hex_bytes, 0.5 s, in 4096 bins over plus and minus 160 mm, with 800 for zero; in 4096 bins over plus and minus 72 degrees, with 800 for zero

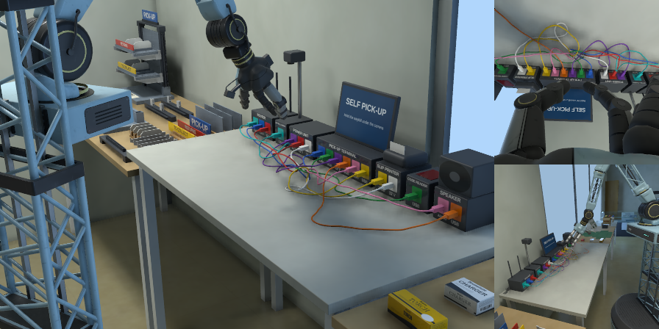R 64 481 1820, 46 85 25, -49 0 87, 22, tips 0 -24 176, 30 125 157, 0 22 178, -30 124 157. Base. Camera 705, -1 33 94, 100 4 0

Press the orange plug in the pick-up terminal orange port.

done
